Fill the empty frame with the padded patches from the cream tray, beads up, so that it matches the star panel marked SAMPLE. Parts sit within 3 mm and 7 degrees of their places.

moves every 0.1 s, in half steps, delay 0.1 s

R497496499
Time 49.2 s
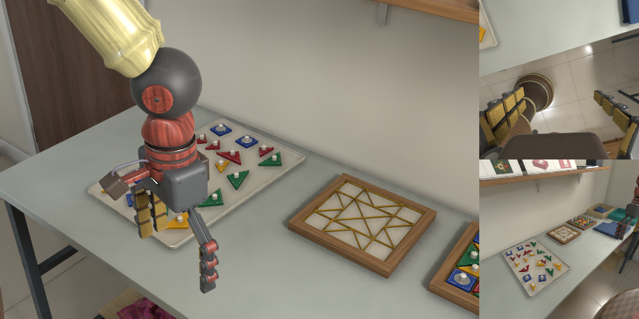C534 R480637396500600500560500420132e408491405

B502498500
B508494500
R498498501 B516489500
B524483500
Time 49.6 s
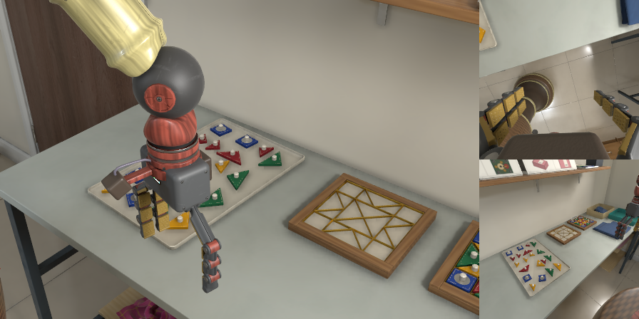C534 R483637396500600500560500420132e412491405

B531478500
B536474501
B540471501
B542469500
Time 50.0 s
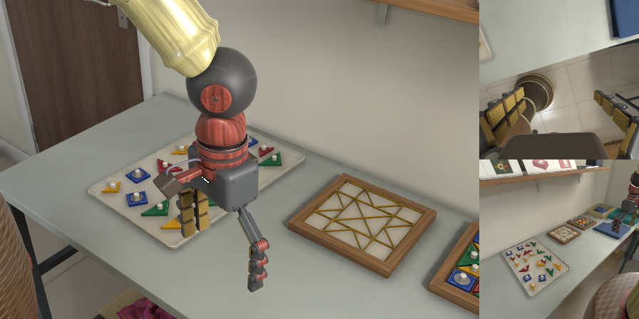C534 R501637397499600500560501420132e429492406

B542469500
B541471500
B538474501
B532477500
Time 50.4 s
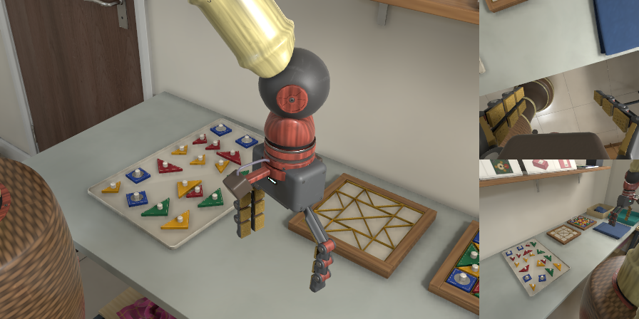C534 R522637397499600500560501420132e449491406

B525481500
B518487500
B510493500
hold
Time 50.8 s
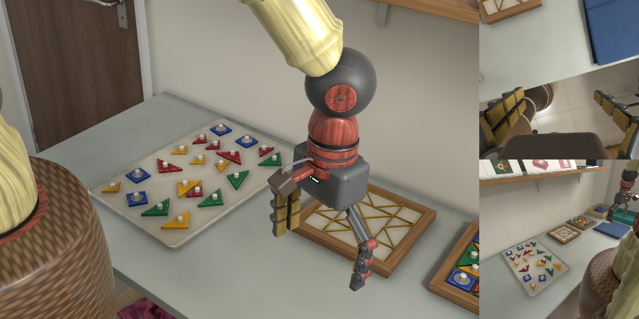C534 R531637397499600500560501420132e458491406

hold
hold
hold
hold
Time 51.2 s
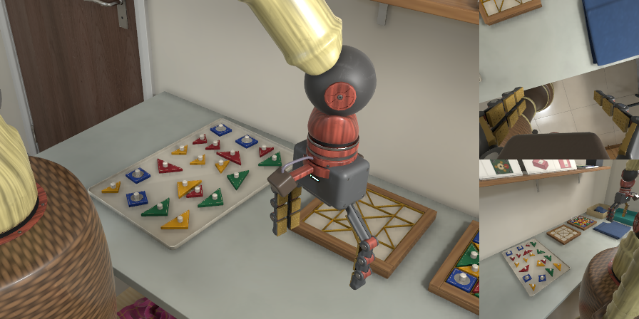C534 R531637398500600500560500420132e459491406

R500502500
R496510501e503516501
R494522502e503530501
R494536502e504544499
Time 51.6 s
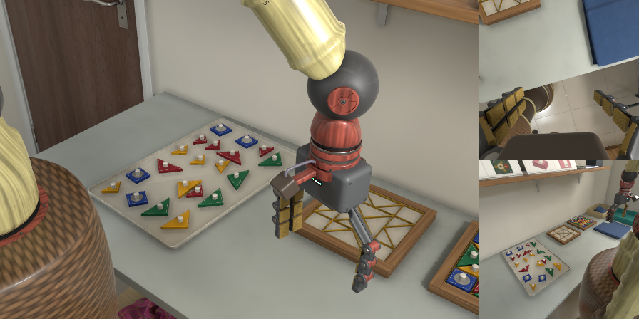C534 R531640398499600500560501420132e459494406

R497546499e509548499
R497552499e512552500
R499546498e509550499
R498540501e506546501
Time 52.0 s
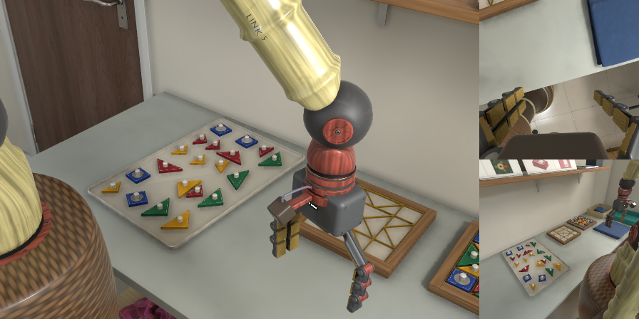C534 R531651397499600500560501420132e460503406

R498536501e503544501
R496536501e503544501
R497538499e504546499
R497540499e506546501
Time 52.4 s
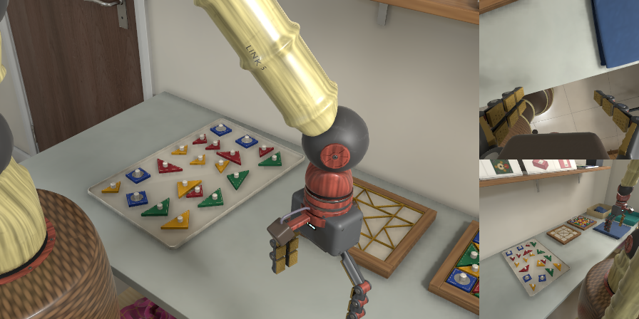C534 R531659397499600500560501420132e460512406

R498540501e506546501
R498540501e506546501
R497538502e503544501
R496538501e503544501
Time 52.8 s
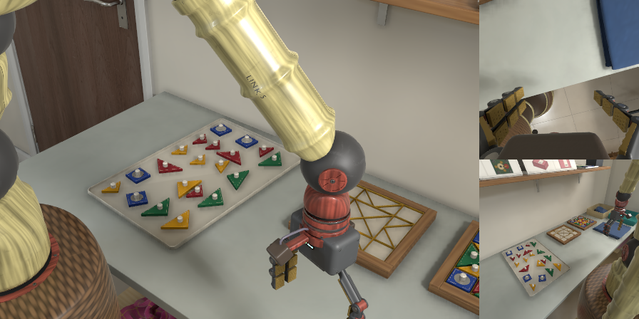C534 R531668398499600500560501420132e460521406

R497536499e503544501
R497530499e500542500
R498518501e497532502
hold
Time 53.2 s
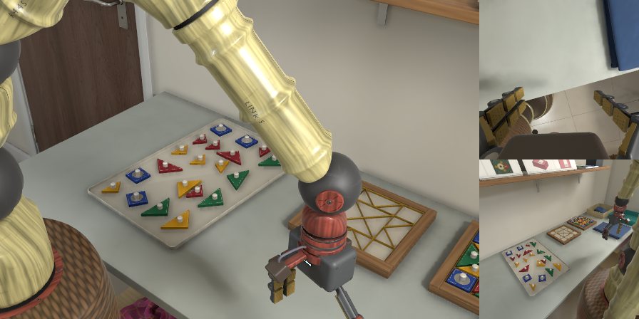C534 R531675398499600500560501420132e459528406

R497498499
hold
R497500499
hold
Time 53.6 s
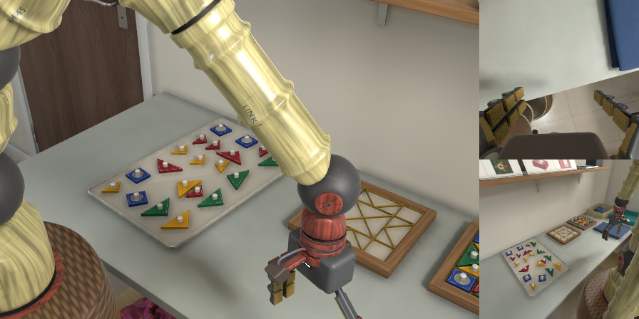C534 R531675397499600500560501420132e459529406

R498496501500500500460
R492496513500500500460
R481498529500502500460
R467500552500504500500
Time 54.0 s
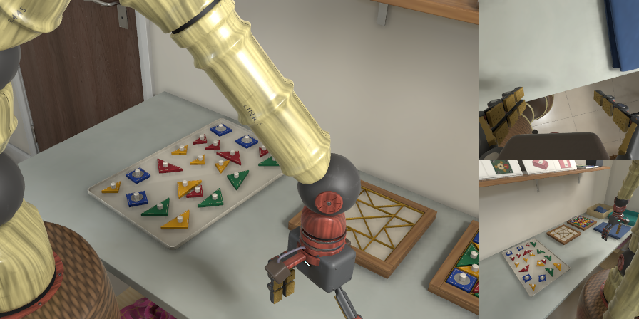C534 R530675400499600500560501420131e458528408

R459498572500508500500
R447500594500510500460
R438500610502510499460
R434500618502510499460
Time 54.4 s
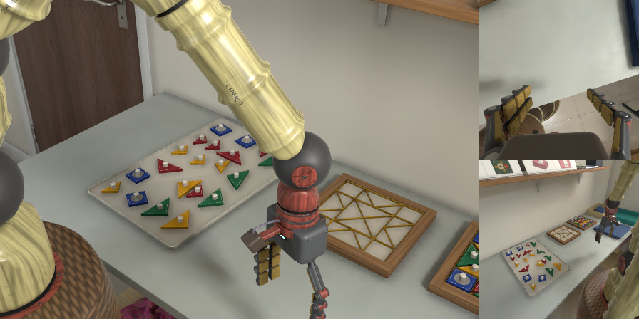C534 R520675418500600499555500416102e452525416

R433500620503512501460
R432502623503512501460
R434502622503512501460
R433502620503512501460
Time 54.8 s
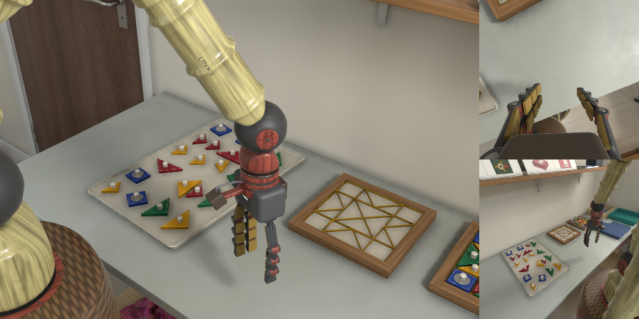C534 R507676443501600499547499412065e445523426

R433502620503512501460
R431502621504512502467
R434502622504512502500
R436504621504512502500
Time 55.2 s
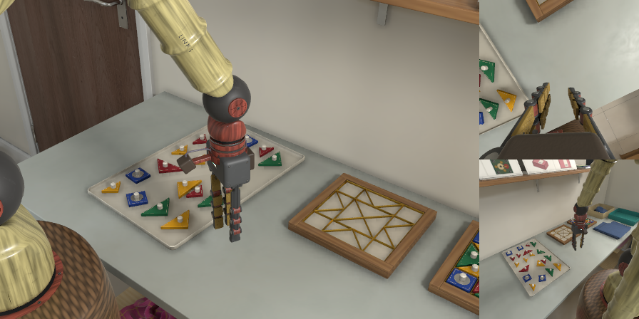C534 R493677468501600499540498408029e439523435

R436504621504512502500
R436504621504512502500
R434506622504512502500
R436506621504512502500
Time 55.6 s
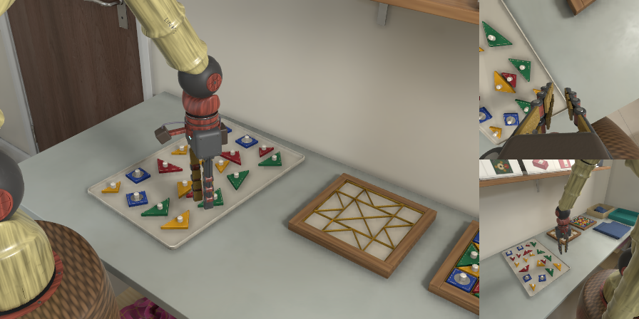C534 R480678493501600499532499405023e436525447

R435508619504512502500
R437508620503512501500
R436510621503512501500
R439510619504512502500
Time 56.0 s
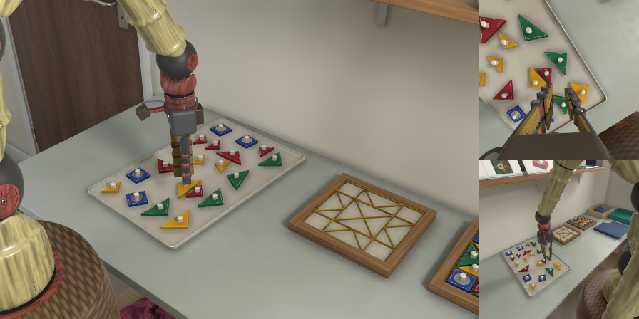C534 R467681517501600498524498403023e432529461

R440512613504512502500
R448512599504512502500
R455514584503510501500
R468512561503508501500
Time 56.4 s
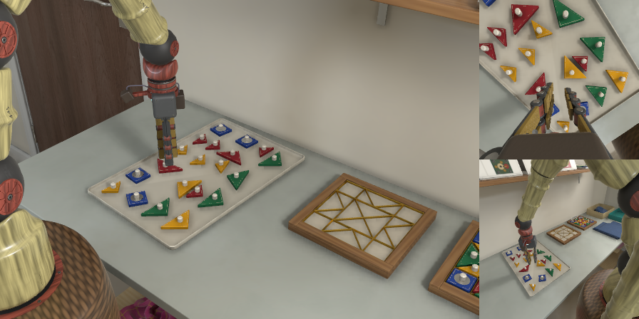C534 R455684538501600499516499401023e428535473

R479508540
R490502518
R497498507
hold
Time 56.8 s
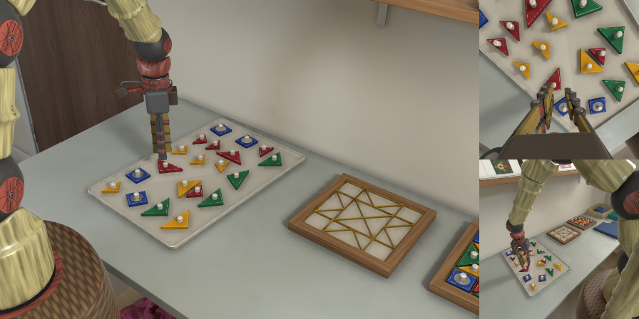C534 R452685544501600499514499401023e428538477

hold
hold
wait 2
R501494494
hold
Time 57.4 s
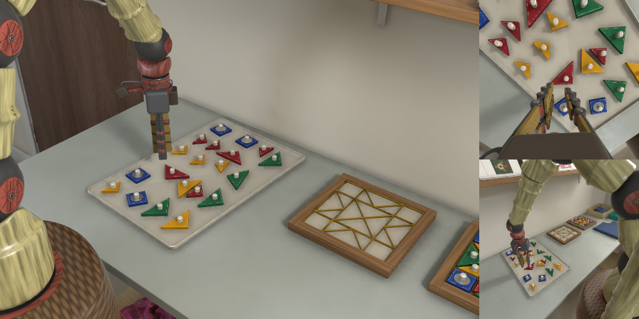C534 R452685544500600500514500401023e428537477

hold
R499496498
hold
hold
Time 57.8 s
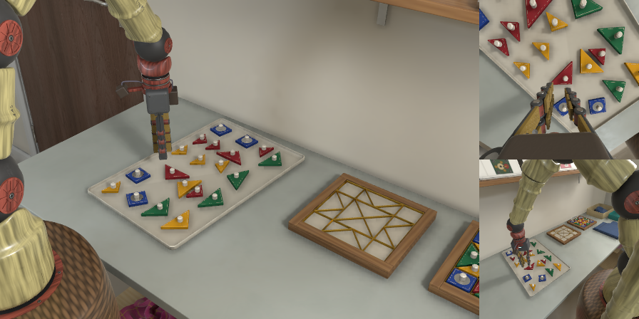C534 R453685544500600500514500401023e428537477

R509504492
R522516483
R529522479
R527518480
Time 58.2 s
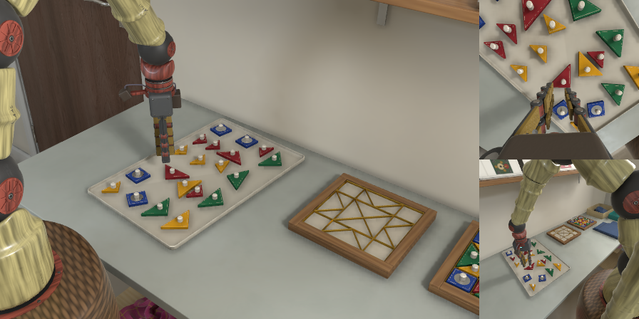C534 R456688542500600500514500401023e430539477

R517508486
hold
hold
hold
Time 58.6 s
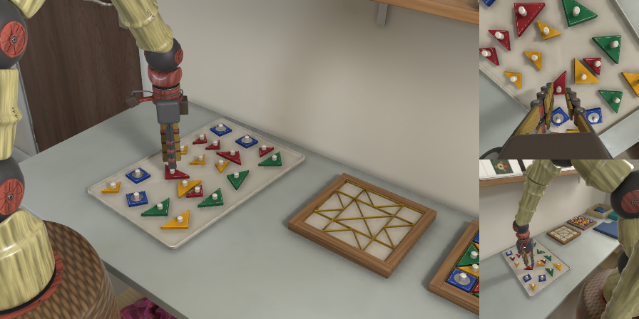C534 R458690540500600500514500401023e431539477

hold
R499512498
R499526498
R499530498
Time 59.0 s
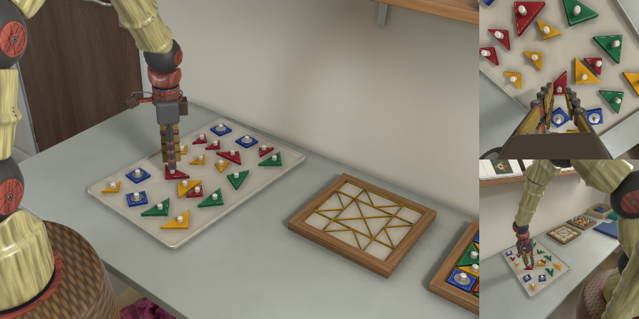C534 R458693540500600499514499401023e432541479

R500520500
hold
R499500496
hold
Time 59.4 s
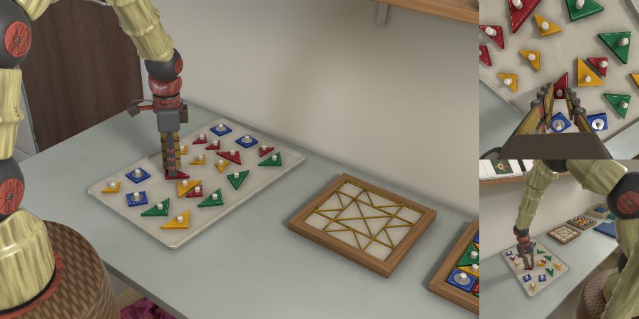C534 R458696540500600500514500401023e433543480

hold
hold
R499496498500500500485
hold
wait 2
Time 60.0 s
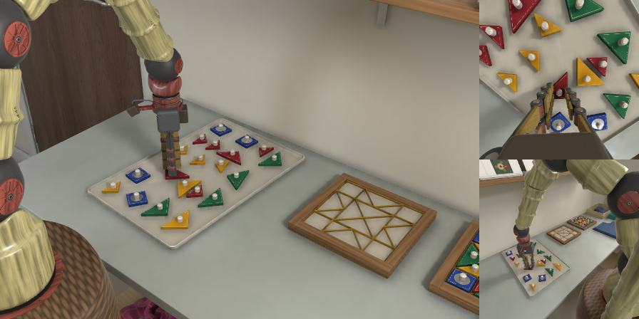C534 R458696540500600500514499401023e433543480

hold
hold
hold
hold
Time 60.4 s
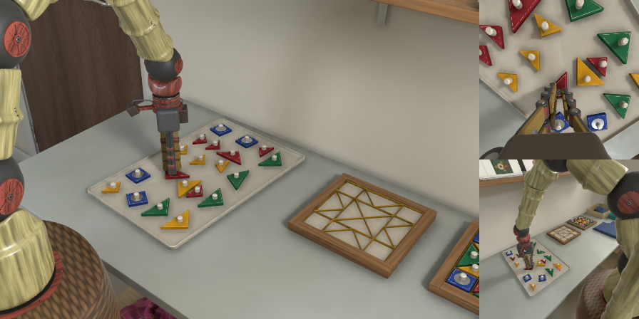C534 R458696540500600500514499401010e433543480

R501486497500500500497
R501468497
R513454494500498500500
R534452483500492500500
R563458473501482502500
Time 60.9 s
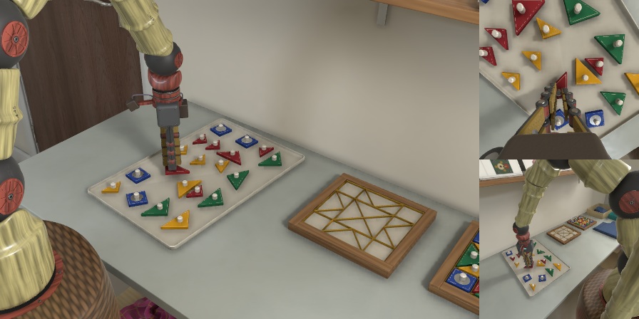C534 R460690540500600500515499401010e433539476

R589464464500472500500
R609470458500460500500
R620474450499450498500
R627480446499446498500
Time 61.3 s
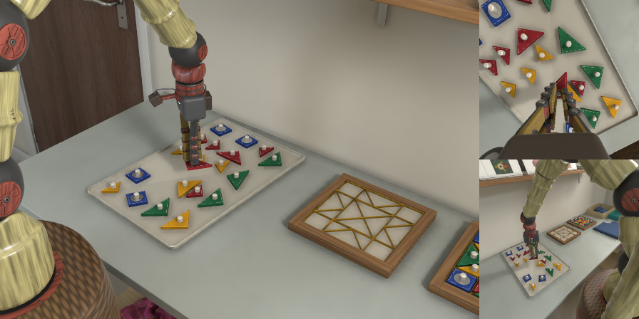C534 R479683532499600500537500407010e441537469

R630484446499444498500
R630490446499444498500
R632494447499442498500
R632494447499442498500
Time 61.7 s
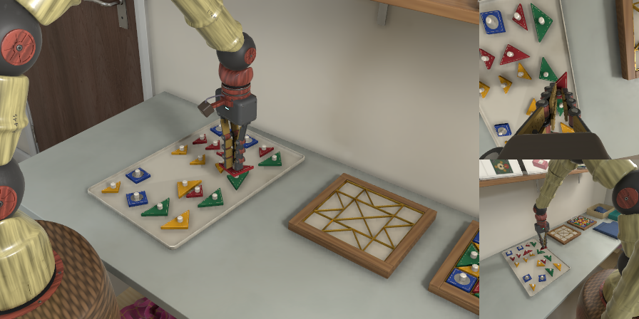C534 R505681522499600500569501428010e454540464

R631498445499444498500
R632500447501444497500
R631502448501442497500
R628504447499442498500
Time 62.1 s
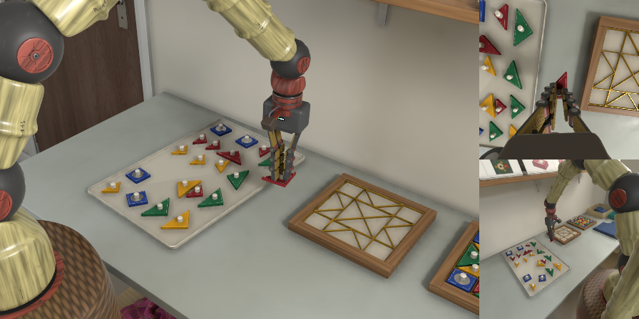C534 R532681512499600501592501461010e468547460

R623508451498444497500
R611512454499448496500
R596512461501454497500
R573512469501464497500
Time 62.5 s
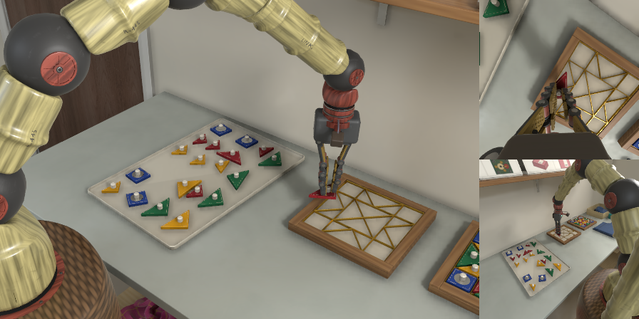C534 R556683502499600500600501498010e481556457

R549510480501476497500
R522506490499486498500
R508500497
R500498500
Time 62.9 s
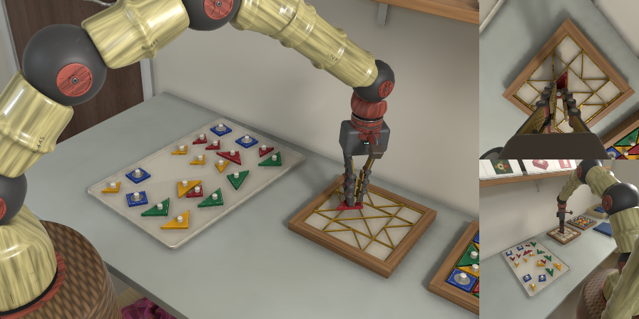C534 R566685498499600500599501514010e485561456

R498496501501502497500
hold
hold
hold
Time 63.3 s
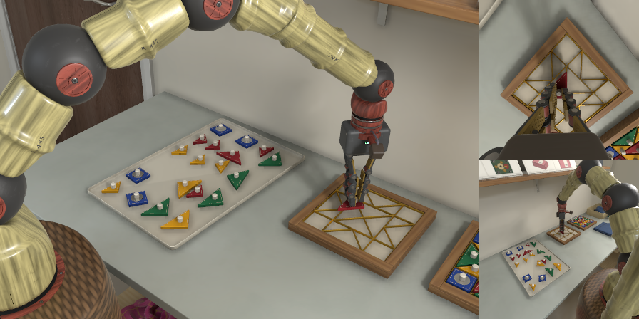C534 R566685498500600500599500513010e485560456

hold
R497498499
R496498501
hold
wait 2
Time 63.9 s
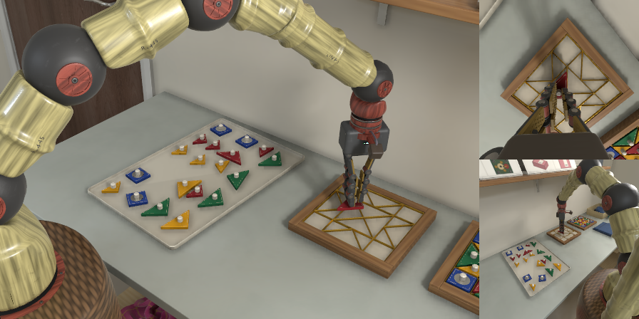C534 R565686499500600500599500513010e485560456

R497510499
R496522501500502500500
R496528501
R498520501
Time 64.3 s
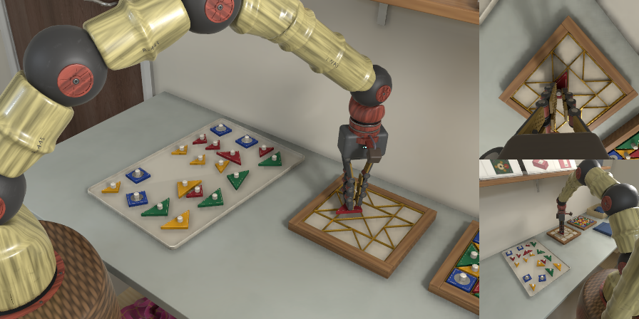C534 R565690499500600500599500512010e486562457

R499512498
R499508498
hold
hold
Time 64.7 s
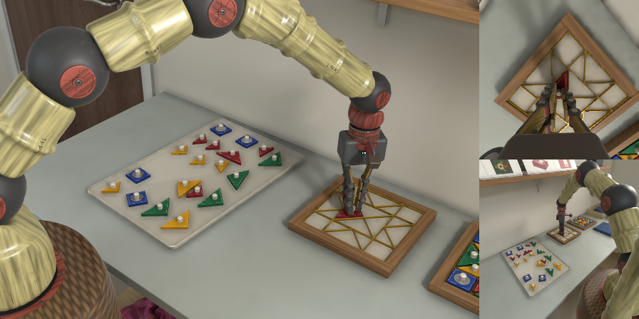C534 R565692499500600500599500512010e487564457

R497498499
hold
hold
R497498499500500500514
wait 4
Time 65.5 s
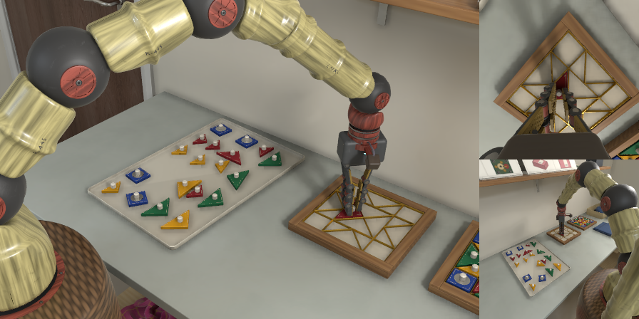C534 R565693499500600500599500512019e487564457

hold
R499486498
R499470498
R484458498
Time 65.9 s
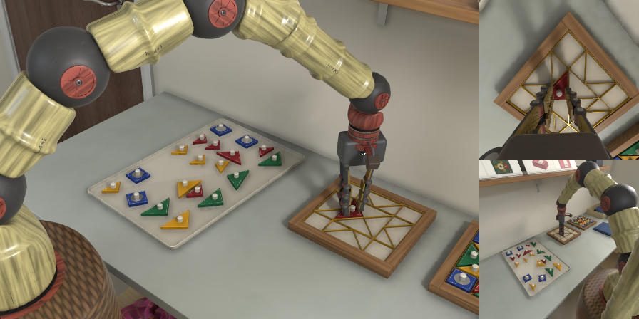C534 R565691499500600500599500512024e486563457

R457458497500504500500
R425466494500508500500
R400472494500514500500
R383478493500520500500
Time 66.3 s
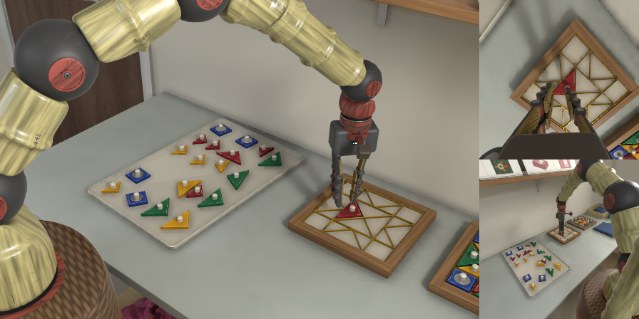C534 R555684498500600500600499508024e477551455

R370482492500524500500
R363488492499526503500
R362490490499526503500
R362494490499526503500
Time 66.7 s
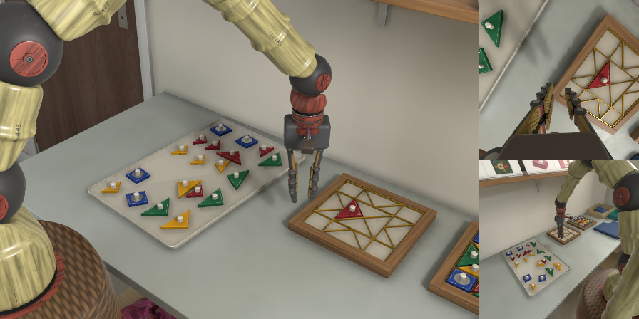C534 R529681497501600500600499491024e461539453

R362496490501526502500
R362502490499526503500
R364504489499526503500
R366508489499526503500
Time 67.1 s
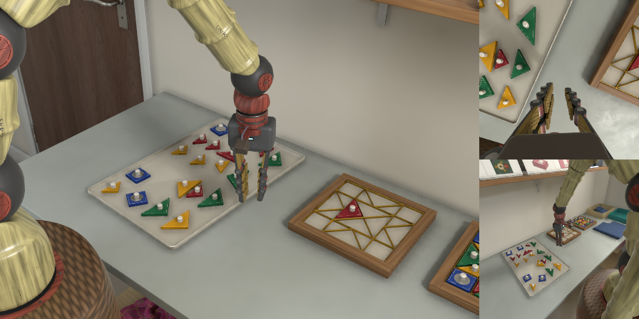C534 R501681495501600500596499473024e446531450

R371512489502526503500
R384518490502526503500
R404522491499522503500
R427524495499516503500
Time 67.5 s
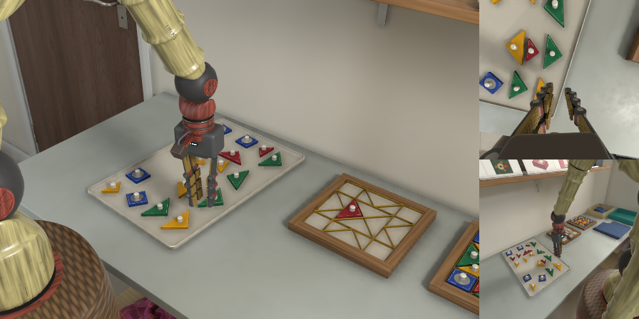C534 R476685493501600500590499456024e435528450

R450526497501510502500
R471528495502506503500
R488528496
R499526498
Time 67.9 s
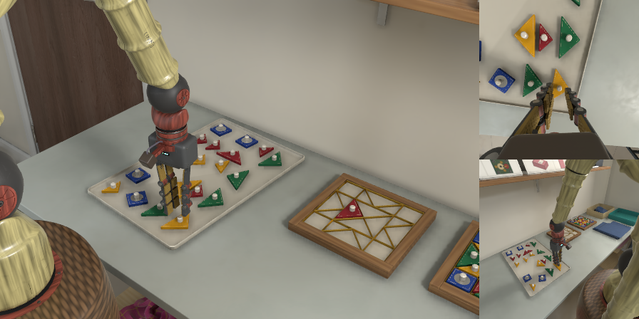C534 R467691493500600500587500450024e435530453

R499522498500500500500
R499514498
hold
hold
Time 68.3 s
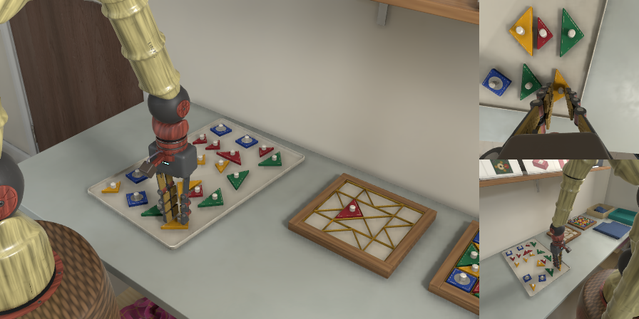C534 R467695493500600500587500450024e437532455

hold
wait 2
R502498496
hold
hold
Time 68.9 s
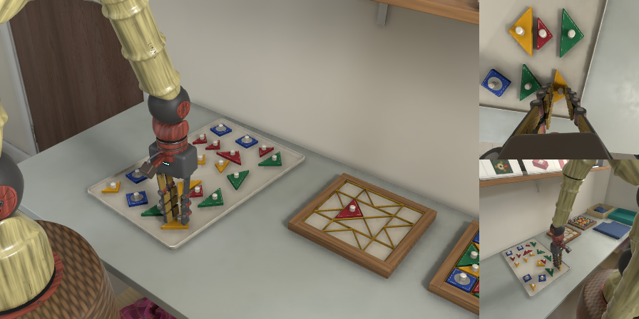C534 R467695493500600500587500450024e437532455

hold
R499496498500500500484
hold
hold
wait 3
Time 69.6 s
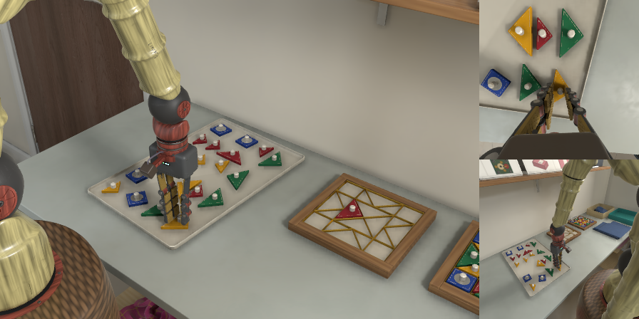C534 R467695493500600500587500450017e437532455

hold
hold
R501494497
R501478497500500500497
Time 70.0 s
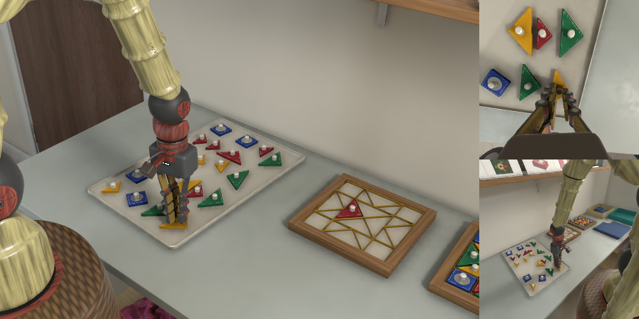C534 R467695493500600500587500450011e437532455

R503460498500500500497
R524450496500494500497
R549454494500486500497
R583462496500472500497
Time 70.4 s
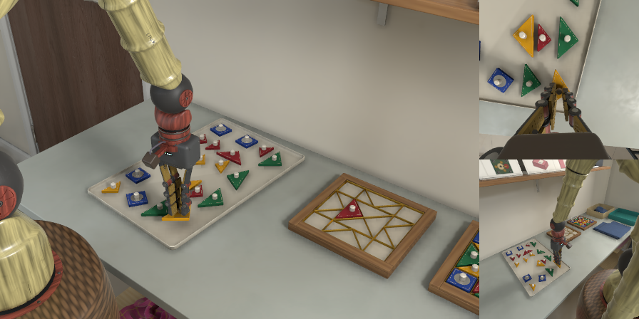C534 R472687492500600500589500454011e435528450

R607470495500458500504
R624476493500444500500
R633480492499436498500
R639484493498432497500
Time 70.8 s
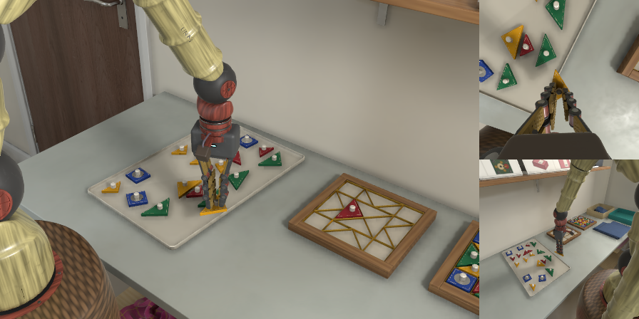C534 R496682492499600501599501489011e446530449

R640488492498432497500
R640492492501432497500
R639496490501430497500
R640500492501430497500
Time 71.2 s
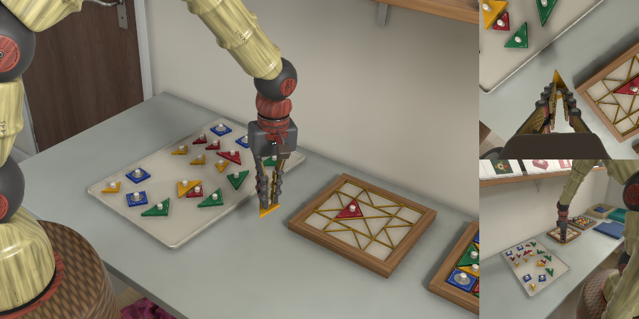C534 R524681490499600500593501536011e461538449

R640502492501430497500
R634506493501432497500
R627508493499432496500
R608512494499440496500
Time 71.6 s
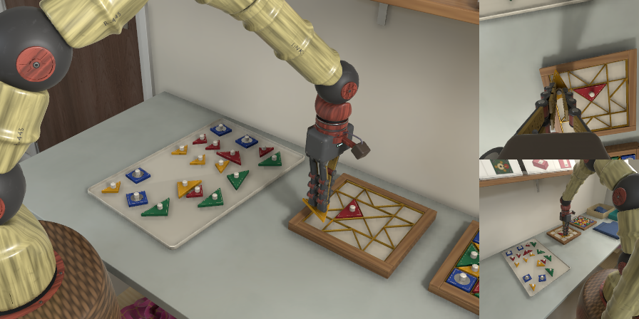C534 R552682489499600500566501575011e477549450

R590512496501448497500
R563510497501464497500
R538508499501478497500
R517502501
